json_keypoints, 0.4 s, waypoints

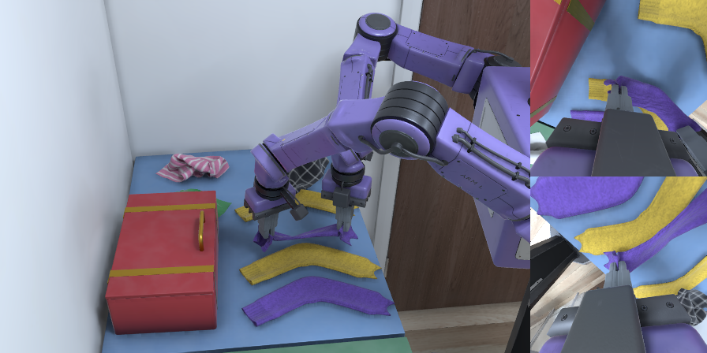R 387 -34 88, -1 -2 -100, 96 -28 -1, 4. L 553 2 87, 10 -14 -99, -82 -57 0, 3. Base. Camera 435 950 890, 10 -82 -57, -99 -11 -2
{"right": {"points": [388.6, -32.2, 208.4, 375.9, -30.8, 88.5, 398.6, -37.4, 88.4]}, "left": {"points": [541.4, 18.5, 205.5, 543.9, -4.8, 87.2, 563.1, 8.5, 87.3]}, "base": [0.0, 0.0, 0.000]}

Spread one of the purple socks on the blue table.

{"right": {"points": [377.7, 18.6, 205.2, 366.4, 21.1, 85.3, 386.4, 15.2, 85.1]}, "left": {"points": [529.3, 76.9, 202.1, 533.0, 53.3, 84.0, 550.7, 65.2, 84.1]}, "base": [0.0, 0.0, 0.001]}
